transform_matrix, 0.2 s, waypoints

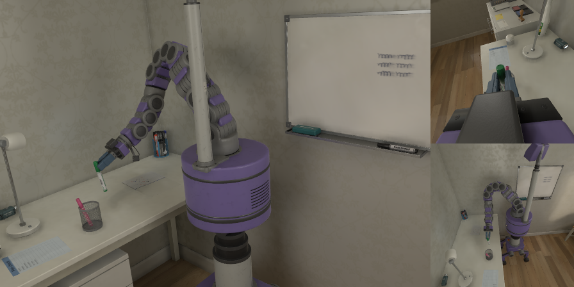R 412 302 995, 12 87 -47, 99 -14 0, 16. Base. Camera -977 1111 1582, 64 -69 -33, -75 -66 -7
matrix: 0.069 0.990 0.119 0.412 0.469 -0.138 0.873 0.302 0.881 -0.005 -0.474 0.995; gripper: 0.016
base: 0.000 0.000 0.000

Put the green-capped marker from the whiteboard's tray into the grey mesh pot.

matrix: 0.069 0.990 0.119 0.414 0.468 -0.138 0.873 0.326 0.881 -0.004 -0.473 0.991; gripper: 0.010
